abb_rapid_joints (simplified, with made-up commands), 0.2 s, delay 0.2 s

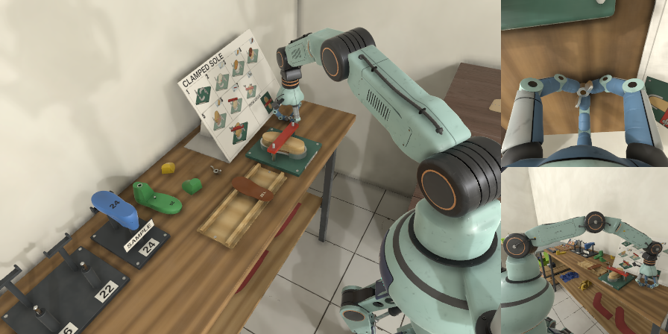R joints 55 66 50 8 59 -2, 363 -558 -1, 0 0 -100, 55 -83 0, 13, tips 0 -16 132, 11 6 132, -12 7 132. Torso joints 265. Base. Camera 221 534 801, 20 -70 -68, -98 -21 -7
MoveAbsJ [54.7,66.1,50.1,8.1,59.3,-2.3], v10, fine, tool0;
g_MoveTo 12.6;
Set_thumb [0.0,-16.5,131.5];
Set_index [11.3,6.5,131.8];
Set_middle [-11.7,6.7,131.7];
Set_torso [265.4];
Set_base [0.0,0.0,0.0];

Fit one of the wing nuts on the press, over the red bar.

MoveAbsJ [54.9,64.4,50.9,8.1,60.2,-2.3], v80, fine, tool0;
g_MoveTo 0.0;
Set_thumb [0.0,-11.1,128.3];
Set_index [3.7,2.2,126.6];
Set_middle [-4.1,2.3,126.6];
